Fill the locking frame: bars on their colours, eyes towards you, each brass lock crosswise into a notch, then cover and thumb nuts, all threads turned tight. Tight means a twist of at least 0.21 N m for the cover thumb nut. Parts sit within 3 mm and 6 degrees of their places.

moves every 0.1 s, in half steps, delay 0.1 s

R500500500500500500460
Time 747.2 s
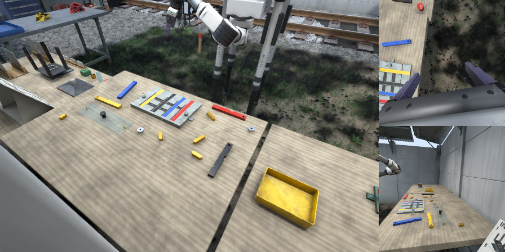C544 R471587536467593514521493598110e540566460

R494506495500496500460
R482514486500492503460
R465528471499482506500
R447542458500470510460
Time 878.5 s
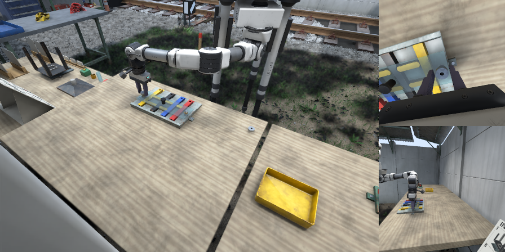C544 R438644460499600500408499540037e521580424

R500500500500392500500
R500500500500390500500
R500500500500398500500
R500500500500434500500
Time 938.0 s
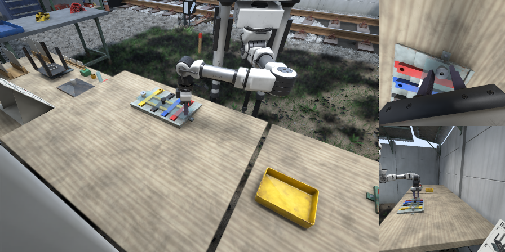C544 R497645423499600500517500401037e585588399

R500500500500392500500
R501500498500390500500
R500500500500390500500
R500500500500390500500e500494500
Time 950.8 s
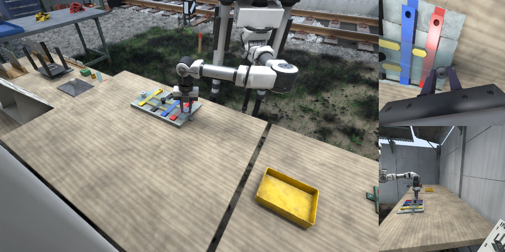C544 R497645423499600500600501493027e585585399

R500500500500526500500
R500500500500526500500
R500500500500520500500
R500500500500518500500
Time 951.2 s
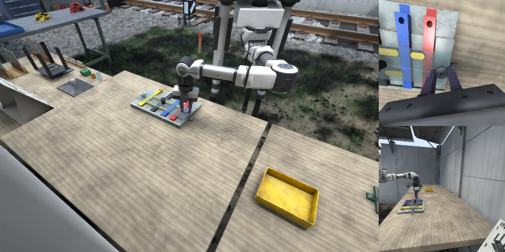C544 R497645423499600500597501477027e585585399

R500500500500516500500
R500500500500516500500
R500500500500516500500
R500500500500516500500
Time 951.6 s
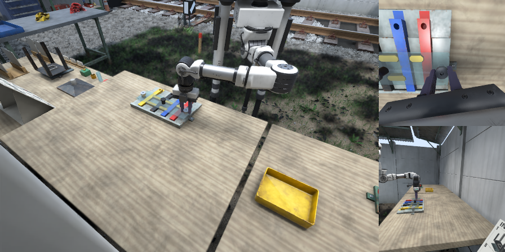C544 R497645423499600500594501465027e585585399

R500500500500516500500
R500500500500518500500
R500500500500518500500
R500500500500516500500
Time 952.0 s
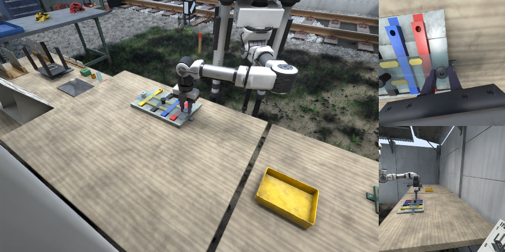C544 R497645423499600500589501454027e585586399

R500500500500516500500
R500500500500516500500
R500500500500516500500
R500500500499514502500
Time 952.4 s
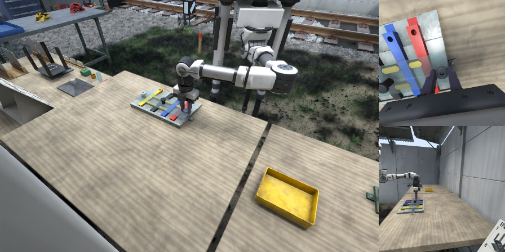C544 R497645423499600500583501445027e585586399

R500500500499510502500
R500500500500500500500
hold
hold
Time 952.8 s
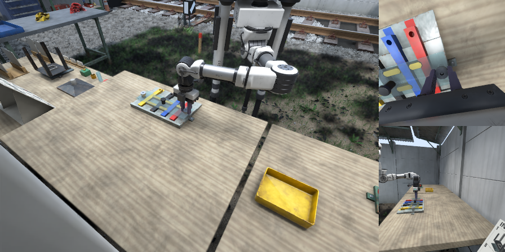C544 R497645423499600500582501442027e585586399

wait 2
R500500500500506500500
R500500500500512500500
R500500500500518500500
R500500500500518500500
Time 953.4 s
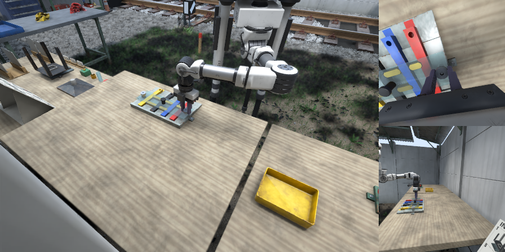C544 R497645423499600500579501438027e585586399

R500500500500512500500
hold
R500500500500504500500
hold
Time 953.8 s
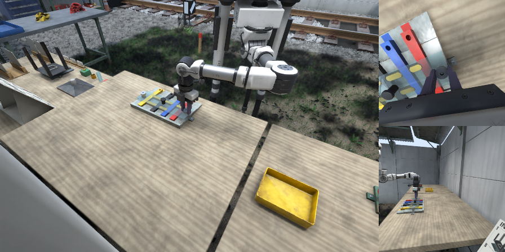C544 R497645423499600500575501434027e585586399

hold
R500500500500502500513
hold
hold
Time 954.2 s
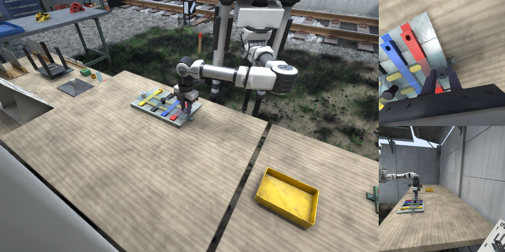C544 R497645423499600500575501433037e585586399

hold
hold
hold
R500488500
R500474500
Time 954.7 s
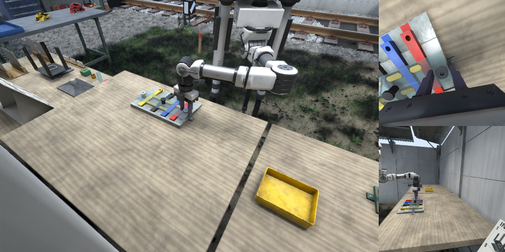C544 R497644423499600500574501433040e585586399

R500462500501492498500
R500458500505482497520
R500462500512464492500
R500470500516448490500
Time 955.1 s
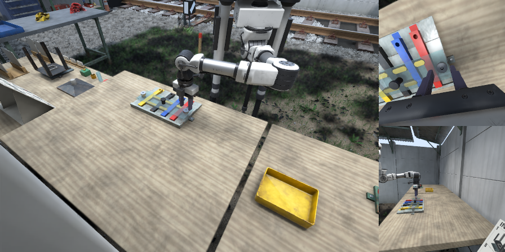C544 R497636423502600504582501443040e584582399

R500476500519438489500
R500476500520436491500
R500476500521436494500
R500478500523436498500
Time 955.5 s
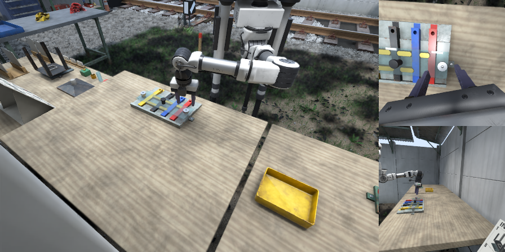C544 R497631423503598520599500485060e585581399

R500478500523436500500
R500478500522436502500
R500478500522436505500
R500480500522436508500
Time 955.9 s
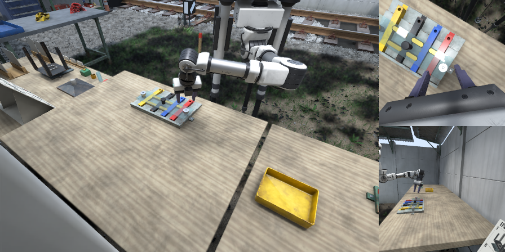C544 R497626423489594533595500531060e594582400

R500480500520436511500
R499478502518438512500
R499478502517438514500
R500478500516436515500
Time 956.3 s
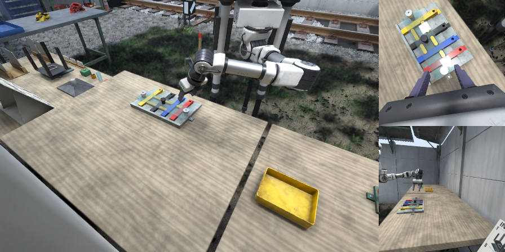C544 R497622423465587535571500570060e607584402

R500478500513436518500
R500476500511440519500
R500478500509448518500
R500482500507456513500
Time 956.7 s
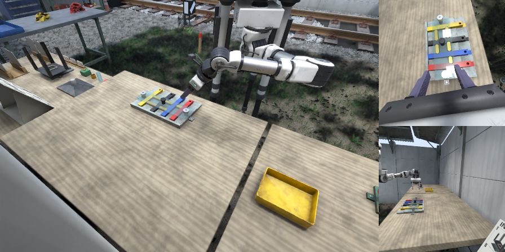C544 R497617423442578522536500593060e621582408

R500486500505468509500
R500490500502480507500
hold
hold
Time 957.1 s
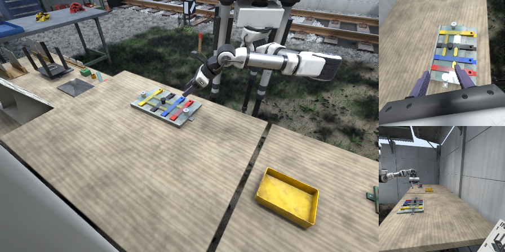C544 R497615423434574513520500598060e626579411

R500500500500500500500
hold
hold
hold
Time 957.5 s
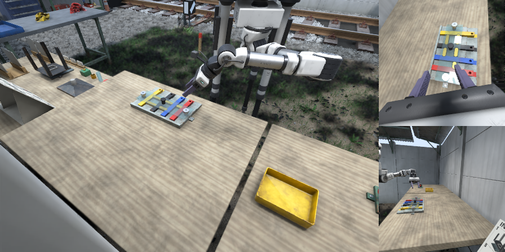C544 R497615423434574513520500598060e626579411

hold
hold
hold
hold
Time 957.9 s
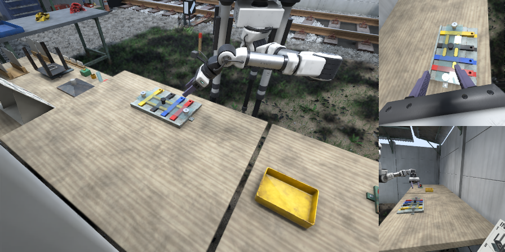C544 R497615423434574513520500598060e626579411

done
